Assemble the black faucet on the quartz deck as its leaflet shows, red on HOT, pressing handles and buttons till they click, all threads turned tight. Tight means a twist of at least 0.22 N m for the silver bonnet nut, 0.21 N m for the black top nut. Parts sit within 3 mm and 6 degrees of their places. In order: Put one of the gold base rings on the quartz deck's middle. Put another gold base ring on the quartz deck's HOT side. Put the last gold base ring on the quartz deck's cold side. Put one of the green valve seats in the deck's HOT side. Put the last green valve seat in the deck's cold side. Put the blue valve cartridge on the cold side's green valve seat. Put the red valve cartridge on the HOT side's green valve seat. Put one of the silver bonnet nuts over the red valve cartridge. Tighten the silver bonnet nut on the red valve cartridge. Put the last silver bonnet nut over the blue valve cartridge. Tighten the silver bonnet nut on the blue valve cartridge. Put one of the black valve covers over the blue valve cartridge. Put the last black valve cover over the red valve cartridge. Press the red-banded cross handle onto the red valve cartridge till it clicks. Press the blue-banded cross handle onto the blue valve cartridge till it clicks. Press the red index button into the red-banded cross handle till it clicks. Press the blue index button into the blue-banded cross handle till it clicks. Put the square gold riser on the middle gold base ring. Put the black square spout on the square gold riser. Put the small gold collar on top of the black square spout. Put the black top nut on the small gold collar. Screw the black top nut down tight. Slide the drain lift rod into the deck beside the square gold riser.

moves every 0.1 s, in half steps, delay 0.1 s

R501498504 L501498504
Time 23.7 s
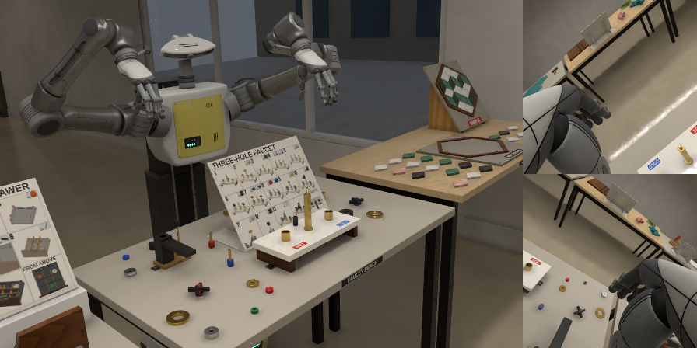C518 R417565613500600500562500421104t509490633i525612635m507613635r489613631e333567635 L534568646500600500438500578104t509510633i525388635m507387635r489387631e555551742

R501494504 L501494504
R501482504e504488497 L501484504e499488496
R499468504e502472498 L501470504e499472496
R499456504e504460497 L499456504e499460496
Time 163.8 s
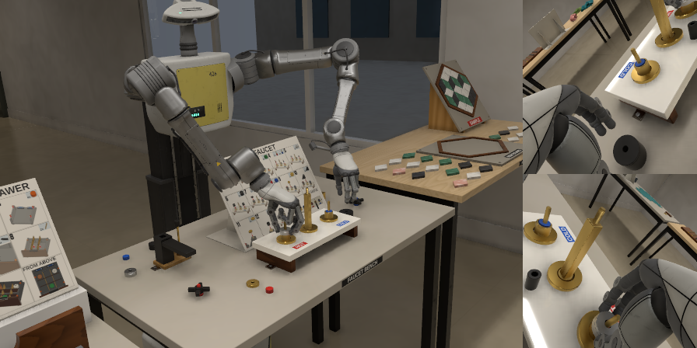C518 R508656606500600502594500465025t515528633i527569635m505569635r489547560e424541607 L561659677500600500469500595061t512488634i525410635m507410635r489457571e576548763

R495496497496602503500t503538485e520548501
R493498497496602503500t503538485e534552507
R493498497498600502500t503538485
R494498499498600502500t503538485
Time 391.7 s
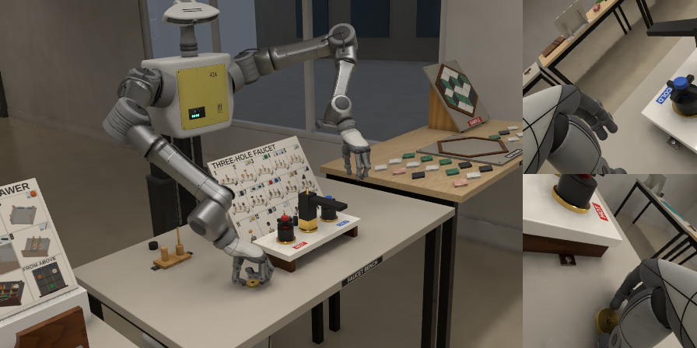C518 R483679570500600500600500499019t516526622i517576624m507547580r489544572e403568602 L569637670500600500455500589046t514480634i526418636m507418635r489456571e574535764

Rt501505500i500495500
Rt500503499i500497499
Rt500508498i501492498m500500497r500500497
Rt501513496i502487495
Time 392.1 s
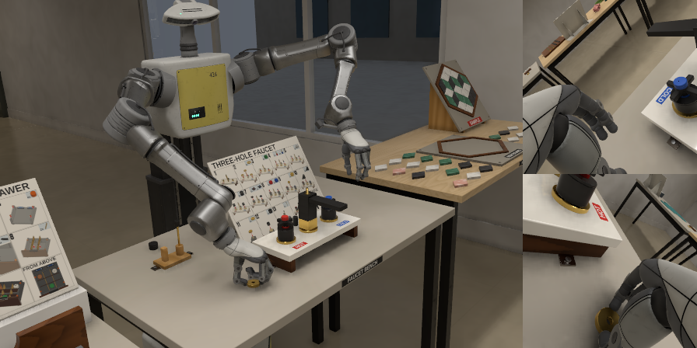C518 R483679570500600500600500499016t516529622i517574623m507547580r489544572e403569602 L569637670500600500455500589046t514480634i526418636m507418635r489456571e574535764

Rt501514496i502486495m500500496r500500497
Rt501515496i502485495m500500497r500500497
R497494505t501514496m500500497r500500497
R497486505t501514496m500500497r500500497
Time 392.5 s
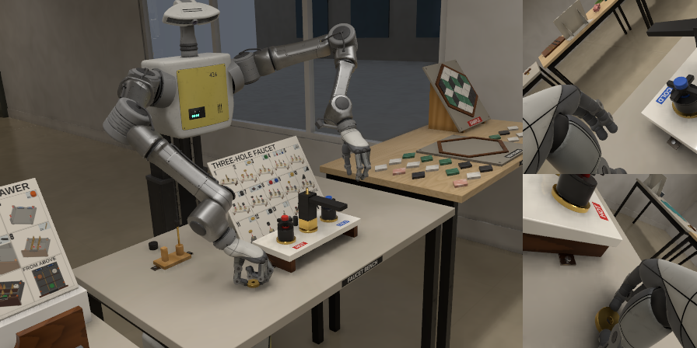C518 R483679570500600500600500499014t516530622i518573623m507547576r489544567e403569602 L569637670500600500455500589046t514480634i526418636m507418635r489456571e574535764

R498480502t501514496m500500497r500501497
R500478502t501515496i502487495m500500497r500501497
R501476504t501515495m500500497r500501497
R501472506t501515495m500500497r500501497
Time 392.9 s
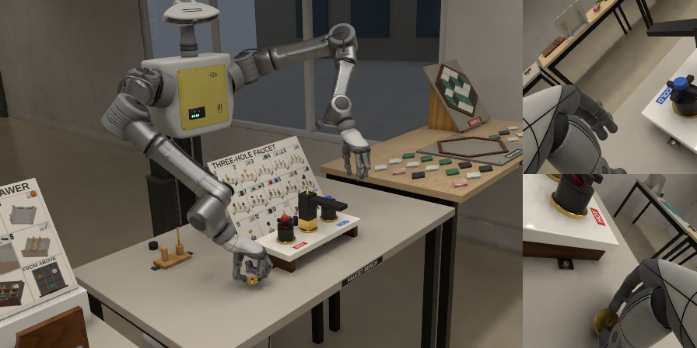C518 R483676570500600500600500499014t516529623i518572623m507547572r489545563e403565602 L569637670500600500455500589046t514480634i526418636m507418635r489456571e574535764

R508458511500498500500t501515495m500500497e512466500
R515442520t501515495m500501498r500501498
R523424527500496500500t501515495m500501498r500501499
R526410534500496502500t501515495
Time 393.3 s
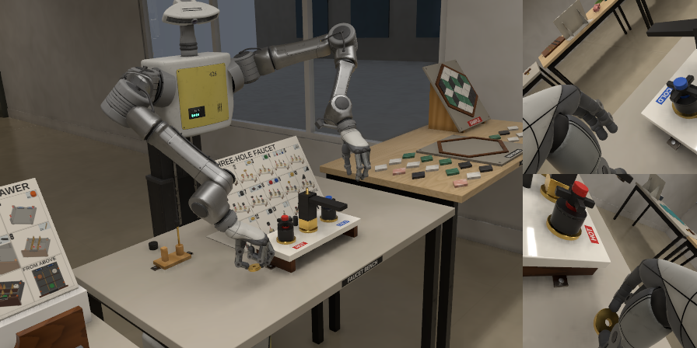C518 R485666573500600500600500500014t516529623i518572623m507548569r489546561e404556601 L569637670500600500455500589046t514480634i526418636m507418635r489456571e574535764

R528400536500496502500t501515495
R528398536500496500500t501515495
R528400536500496500500t501515495e521426517
R531402540500496502500t501515495
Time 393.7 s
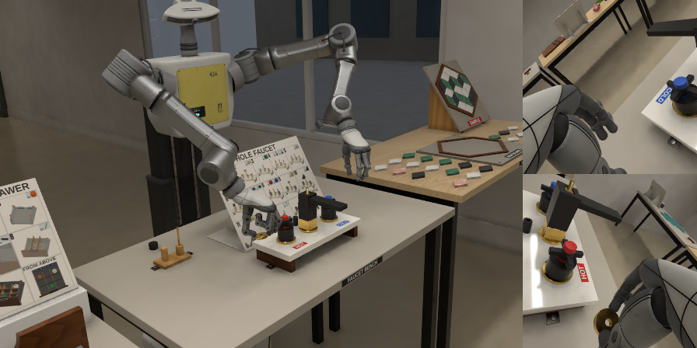C518 R491645580500600500600500503014t516529623i518572623m507548568r489546560e407537604 L569637670500600500455500589046t514480634i526418636m507418635r489456571e574535764

R538410548502494502500t501515495
R548422557502492502500t501515495
R555440566500492500500t501515495
R563460575500490500500t501515495e564464530
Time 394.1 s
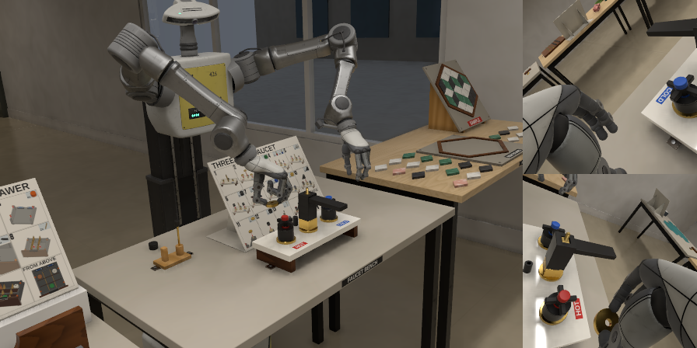C518 R501627591500600500600500508015t516529623i518572623m507548568r489546560e412521609 L569637670500600500455500589046t514480634i526418636m507418635r489456571e574535764

R566480580500490500500t501515495
R570490582500490500500t501515495
R566496580500490500500t501515495
R563498575500492500500t501515495
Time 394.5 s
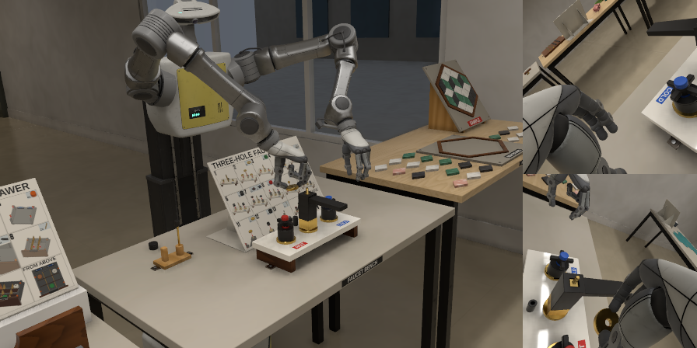C518 R516623607499600500599500515015t516529623i518572623m507548568r489546560e427513617 L569637670499600500455500589046t514480634i526418636m507418635r489456571e574535764

R548502561502494500500t501515495
R534506545502494498500t501515495
R516514526500496498500t501515495
R504522510t501515495i502488496
